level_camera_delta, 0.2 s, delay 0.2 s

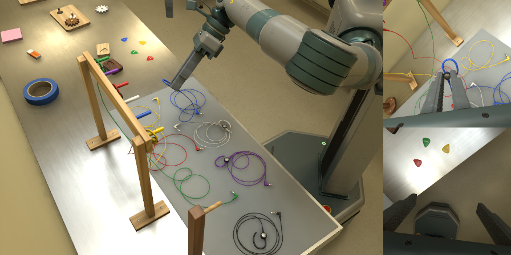R -57 674 1182, 0 100 0, 21 0 98, 128. L -37 655 727, -57 75 -35, -6 39 92, 15. Camera 847, 1 75 66, 100 -1 0

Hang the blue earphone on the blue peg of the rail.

R500500500500500500500 L507442370506470569496
